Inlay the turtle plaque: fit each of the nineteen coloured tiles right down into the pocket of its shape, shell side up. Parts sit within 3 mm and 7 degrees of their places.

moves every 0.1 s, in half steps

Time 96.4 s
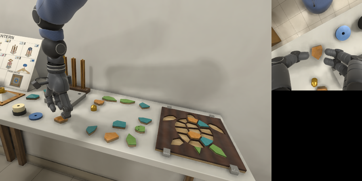C523 R434592390500600500427500569042t500467659i515532660m485532660e501450326

R497504499
R496514497
R498520496501498502500
R499522498
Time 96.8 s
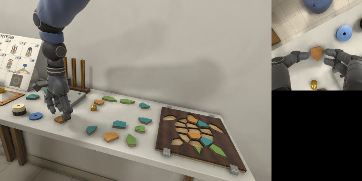C523 R433595390499600500427500568042t500467659i515532660m485532660e501452327

R498520496
R496514497
hold
hold
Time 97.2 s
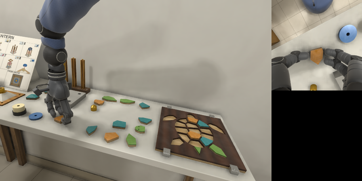C523 R433598390499600500427499568042t500467659i515532660m485532660e501454329

R499498498t500503500i500499500m500499500
Rt500507500i500495500m500495500
hold
Ri500495500m500495500
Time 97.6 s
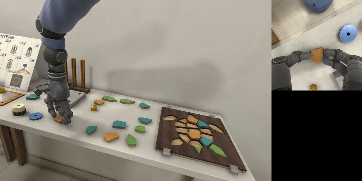C523 R434598390499600500427499568036t500471659i515529660m485529660e502454328

Ri500495500m500495500
Rt500502500i500495500m500495500
Rt500499498i500499499m500499499
Rt500501498i500498499m500499499
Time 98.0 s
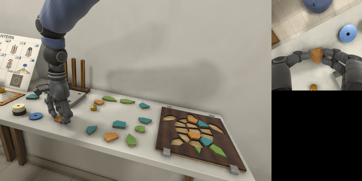C523 R433598390499600500427499568031t500472659i515525660m485525660e502454328

hold
Rt500503499i500497499m500498499
hold
hold
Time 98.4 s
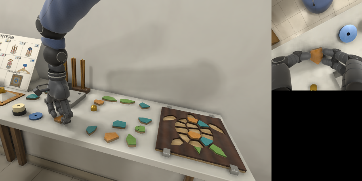C523 R434599390499600500427499568031t500472659i515525660m485525660e502454329

R497484499
R501468497499498498500
R515452495499490498500
R532446493500482500500
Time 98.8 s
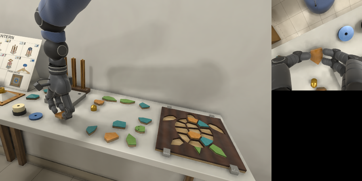C523 R435593390500600500425500566031t500472659i515525660m485525660e502451325

R549460492500476500500e534526428
R562478490500474500500e521508438
R566488490499474498500e498462454
R579488488499468498500e478428460
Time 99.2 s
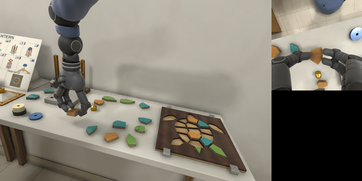C523 R449587388499600500412499548031t500472659i515525660m485525660e505450311

R592492484499460498500e484444450
R607494483501454497500e494466443
R616496481501448497500e495472449
R617496481499444498500e491470460
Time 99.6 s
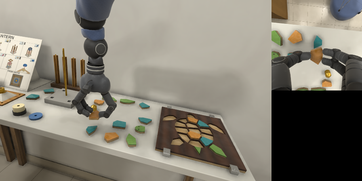C523 R473587385499600500401499514031t500472659i515525660m485525660e502439300

R614496482499442498500e490470469
R614496482499440498500e488472479
R614496482501440497500e488476488
R614496482502440499500e488480495
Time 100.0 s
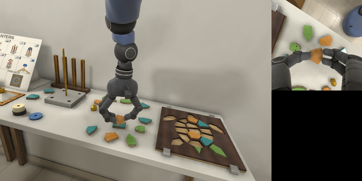C523 R498587381499600500405499470031t500472659i515525660m485525660e499432294

R614496482502438499500
R614496482501440497500
R614496482501440497500
R614496482499440498500
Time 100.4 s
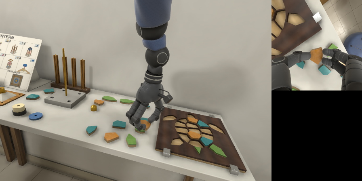C523 R523587378499600500427499431031t500472659i515525660m485525660e497428295

R616496481499442498500
R616496481501444497500e497504535
R616496481501446497500
R616494481502448499500
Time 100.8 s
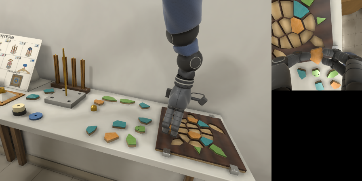C523 R549587374499600499461499408031t500472659i515525660m485525660e496428301

R614498482502454499500
R603504483501460497500
R585512487501468497500
R557518490501478497500
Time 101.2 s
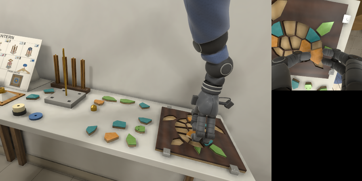C523 R570589372499600500488500401031t500472659i515525660m485525660e498433308

R528524493501488497500
R505518497
hold
R496498497
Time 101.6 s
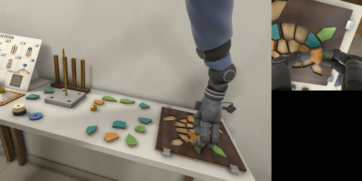C523 R572593371500600500491500400031t500472659i515525660m485525660e499437310

hold
hold
R499500498500498500500
R499504498
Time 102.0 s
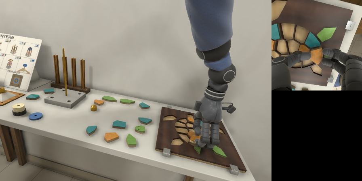C523 R572593371500600500492500400031t500472659i515525660m485525660e499437310

R499506498
R497506499
R497506499
R496506497
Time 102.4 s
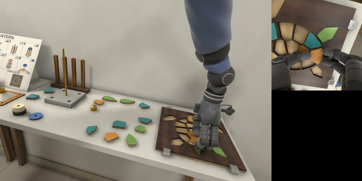C523 R572595371500600500492500400031t500472659i515525660m485526660e500438310

hold
R499498498
hold
hold
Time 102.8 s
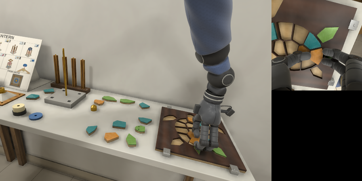C523 R572596371500600500492500400031t500472659i515525660m485526660e500439310

hold
Rt500501500i500499500m500499500
Rt500499500i500501500m500501500
Rt500497500i500502500m500502500
Rt500496500i500504500m500504500
Rt500497500i500504500
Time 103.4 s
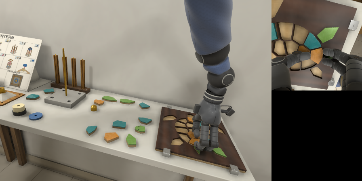C523 R572596371500600500492500400035t500470659i515527660m485527660e500439310

Rt500499500
hold
hold
hold
R496482497t500497500i500503500m500504500
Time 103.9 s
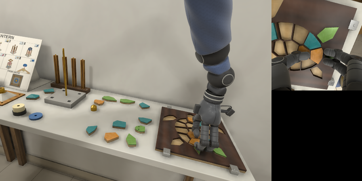C523 R572596371500600500492500400038t500469659i515530661m485529660e500439310

R491468500
R472458507t500497500
R446458513
R417468521
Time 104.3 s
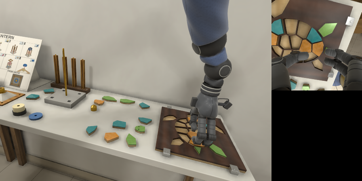C523 R567589373500600500492500400045t500466659i515533661m485533660e497432309

R393480528501498502500
R383490533
R377496531
R376498529
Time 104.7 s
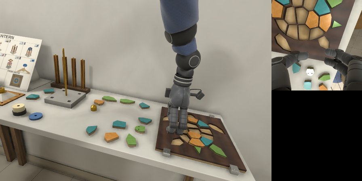C523 R543587380500600500493501400045t500465659i515533661m485533660e492424308

R375498526501498502500
R373498522e487488515
R374496519499498503500e487490520
R373496518
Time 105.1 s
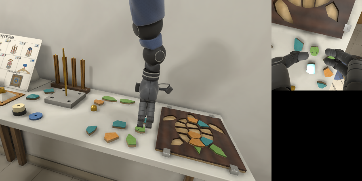C523 R516587385500600500494500400045t500465659i515533661m485533660e488420309

R374498515501498502500
R375496512500496500500
R373496509e492498524
R373496509501498502500e492500529
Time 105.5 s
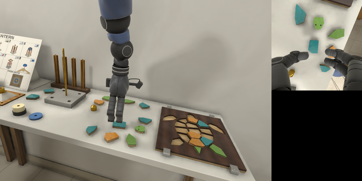C523 R489587388501600500496500400045t500465659i515533661m485533660e485417313

R373498509e493502530
R373498509499498503500e492506537
R373498509e489508546
R373496513501498502500e483506553
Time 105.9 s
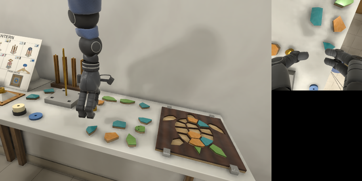C523 R461587391500600500497500400045t500465659i515533661m485533660e482416321

R373496518e479504562
R374498524501498502500e498530559
R376498529e500538564
R381500538501498502500e488536575
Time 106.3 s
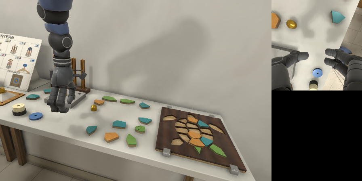C523 R435587396501600500498500400045t500465659i515533661m485533660e478419335

R383498548501496502500e479534584
R389498556e464526586
R395496563e467534583
R398496570501498502500e458532583
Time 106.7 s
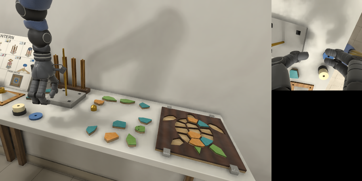C523 R411587408501600500500500400045t500465659i515533661m485533660e469424355

R403496574e443520584
R405498575501498502500e450532580
R408500572e454538574
R418508560e465546566
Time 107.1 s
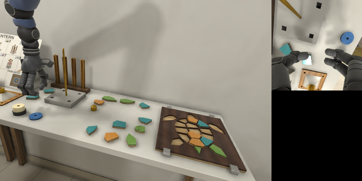C523 R390587424500600499501499400045t500465659i515533661m485533660e456430372

R429512546503498501500e483560557
R451518526e505568542
R473520513e510554529
R488514503501500502500e505528515
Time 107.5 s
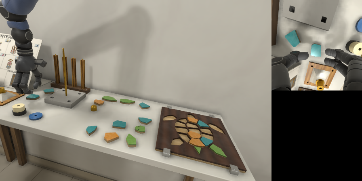C523 R380591431500600500502500400045t500465659i515533661m485533660e454440382

hold
hold
hold
R497508499
